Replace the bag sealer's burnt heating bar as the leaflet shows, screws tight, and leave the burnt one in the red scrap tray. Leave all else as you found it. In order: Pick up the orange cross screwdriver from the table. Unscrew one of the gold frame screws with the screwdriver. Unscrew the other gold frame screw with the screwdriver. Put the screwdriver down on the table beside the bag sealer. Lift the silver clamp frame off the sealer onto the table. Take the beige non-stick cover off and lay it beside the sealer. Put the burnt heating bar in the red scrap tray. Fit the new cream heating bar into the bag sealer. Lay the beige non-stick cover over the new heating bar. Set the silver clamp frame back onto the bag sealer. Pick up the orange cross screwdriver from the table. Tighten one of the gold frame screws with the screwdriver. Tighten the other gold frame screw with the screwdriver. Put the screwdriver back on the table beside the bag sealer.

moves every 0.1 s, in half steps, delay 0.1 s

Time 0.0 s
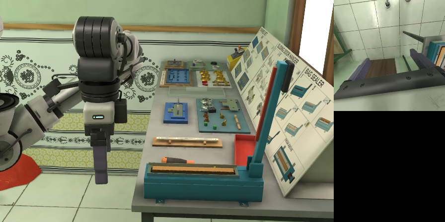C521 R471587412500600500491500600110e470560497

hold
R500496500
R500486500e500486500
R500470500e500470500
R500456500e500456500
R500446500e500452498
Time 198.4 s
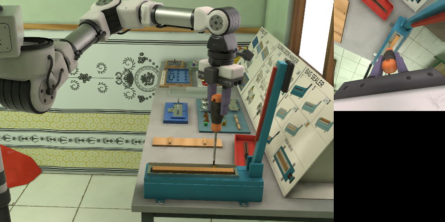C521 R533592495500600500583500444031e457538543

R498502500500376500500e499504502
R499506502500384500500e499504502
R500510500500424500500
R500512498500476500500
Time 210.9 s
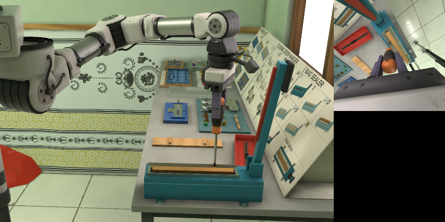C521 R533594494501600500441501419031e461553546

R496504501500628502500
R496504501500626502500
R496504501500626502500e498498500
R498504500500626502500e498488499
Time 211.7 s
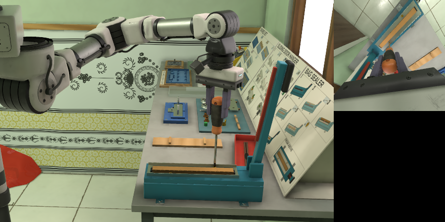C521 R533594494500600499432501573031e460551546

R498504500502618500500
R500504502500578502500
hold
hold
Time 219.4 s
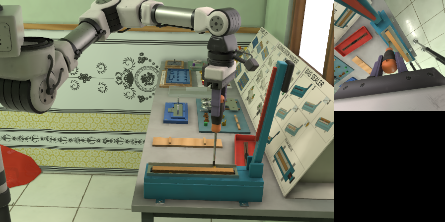C521 R533592494500600500476500403031e458538544

R500500502500374500500e500502500
R499500502500374500500e500506502
R499498502500374502500e500500500
R498500500500376502500e500496498
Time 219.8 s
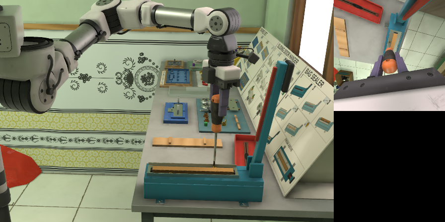C521 R533592495500600500560500420031e457539544

R500500500500376500500e500506502
R498502500502376500500
R498506500500382500500e501510504
R498510500500422500500e503518505
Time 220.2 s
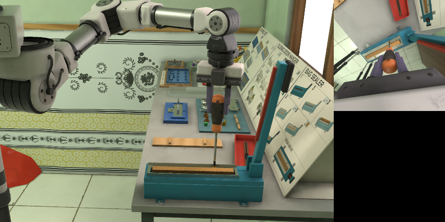C521 R533593495500600500600500494031e457538544

R500514500500476500500e506524507
R502508500500544500500e507522504
R501504498500594502500
R501504498500620502500e507520502
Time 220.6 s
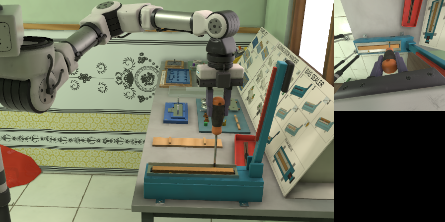C521 R533594495501600500600499497031e458543545

R500504500499624502500
R500504500498624500500
R500504498498626500500
R500504498500626502500
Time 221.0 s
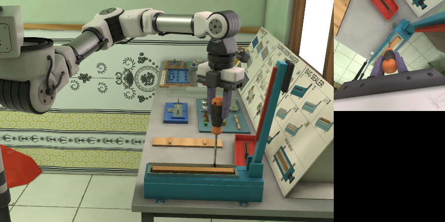C521 R533594495501600500564500423031e460548546

R500504498500626502500
R500504498499626502500
R498504499499626502500e502500500
R498504499500626502500
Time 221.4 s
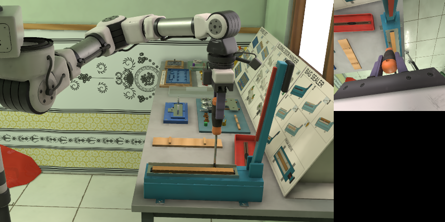C521 R533594494501600500482500402031e461552546

R496504499500628502500
R498504499500628502500e498498500
R498504500500618502500
R498504500500578502500
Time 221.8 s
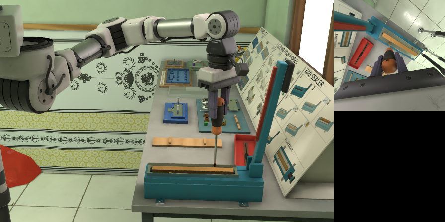C521 R533594494501600500414501449031e460551546

R498504500500536502500
hold
hold
hold
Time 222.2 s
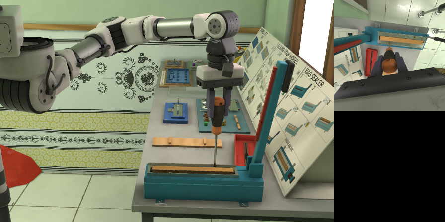C521 R533594494501600499405501470031e461552546

R500502500502498501500
R500500500502490501500
R500492500500490502500
R499482502
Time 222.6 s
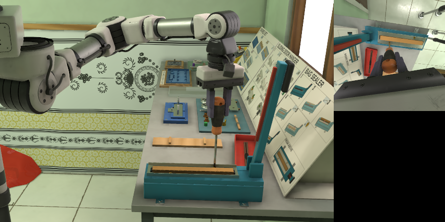C521 R533594494501600500406500466031e461552546

R496474507499490496500
R492472517497480488500
R486478533493464479500
R481484548486450470500
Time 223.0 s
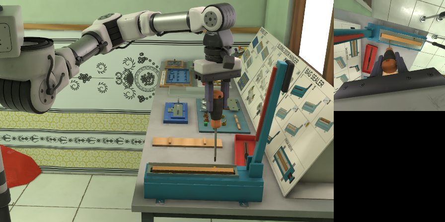C521 R531589497508600498412506453031e454550549

R476492562480434462500
R472498571475424457500
R470504576468420454500
R470508576464424455500
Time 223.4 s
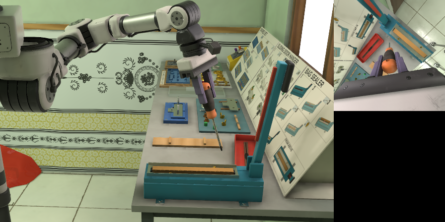C521 R526588511539592494450516415031e427559557

R473518567464436462500
R479530555469448469500
R485548537478464479500
R489564523486478487500
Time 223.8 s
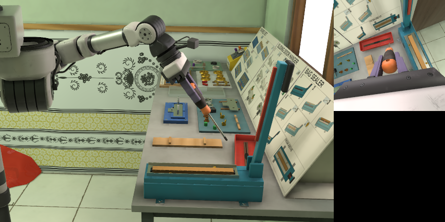C521 R521594523561579495488503401031e405576556

R496578509492490494500
R499584502
R498582499
R494574500
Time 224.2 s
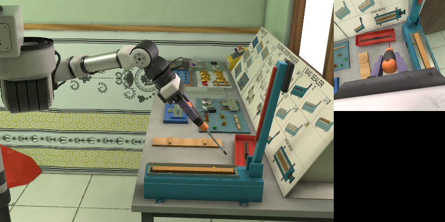C521 R521611524564577495492500400031e400588553

R484566500
R476560502
R468558502
R459564502500500502500
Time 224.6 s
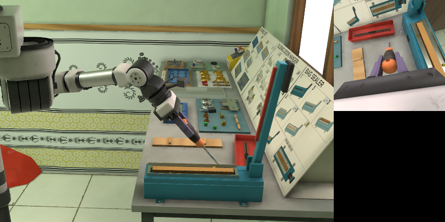C521 R516622525566575495493500400032e392597549

R462574503
R464576503500500508490
R468574502500500508490
R471570501500500506490
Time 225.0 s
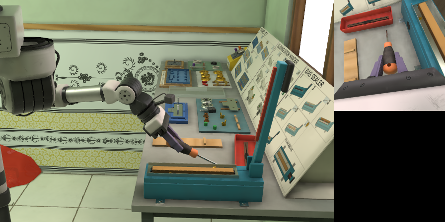C521 R509636525566575495493500400032e382603542

R480560503
R486550501
R490536501
R494526501
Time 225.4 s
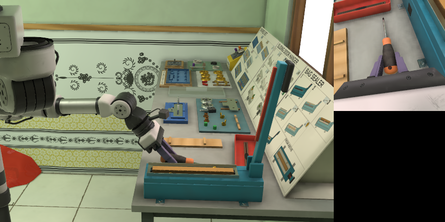C521 R506647525566575495493500400032e378607538

R496514501
R498508500501500504512
hold
hold
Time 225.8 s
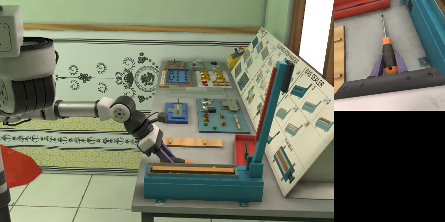C521 R506648525566575495492500400031e377608537

R498506500500500506500
hold
hold
hold
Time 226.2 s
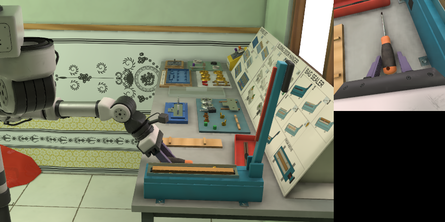C521 R505649526564576495493500400044e378607538

hold
R500486500
R500472500
R500456500
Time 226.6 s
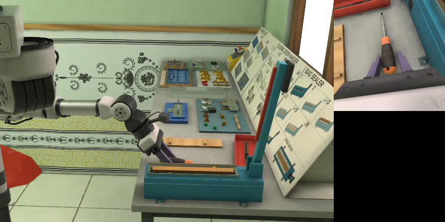C521 R505646526564577495493500400044e378606539

R500448500
R494444500
R486444501
R478436503
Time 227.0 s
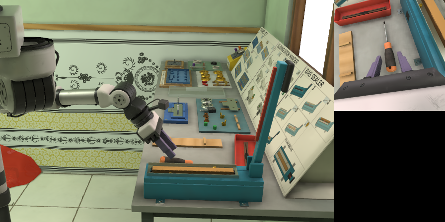C521 R504635526564577495493500400044e378600541

R476426502
R471416501e480458501
R469412502
R472414503
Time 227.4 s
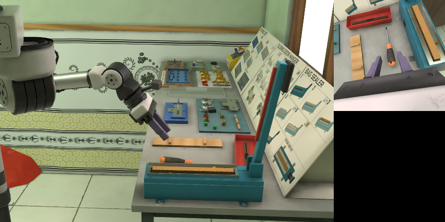C521 R498618526564577495493500400044e373591541

R474420502
R478430501
R482444501
R490468501
